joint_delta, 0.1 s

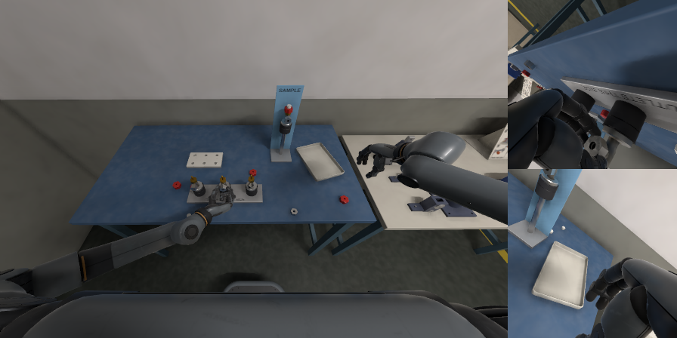R joints -19 94 -2 124 55 -41 47, 500 -400 223, 0 1 -100, 100 0 0, 43, tips 16 17 123, 26 77 124, 6 76 124, -13 40 67. L joints 8 58 -60 102 -90 -22 22, 490 131 90, 100 1 0, 0 86 50, 21, tips 16 -29 123, 25 -67 124, 6 -65 124, -13 -41 58. Torso joints 799. Base. Head 0 52. Camera 125 0 697, 62 0 -79, 0 -100 0

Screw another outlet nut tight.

R504500496499500500500501t500499500i500500500r500500499 L478481496535731485161485t501488497i499508498m500505499r500500500
